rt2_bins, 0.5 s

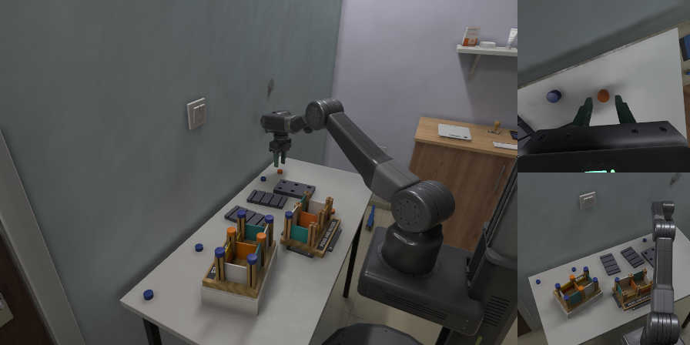R 672 -444 51, 0 0 -100, -27 -96 0, 41. Base. Camera 121 838 747, 41 -78 -47, -89 -46 1

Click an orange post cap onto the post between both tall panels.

0 125 130 116 128 128 128 161 128 128 128
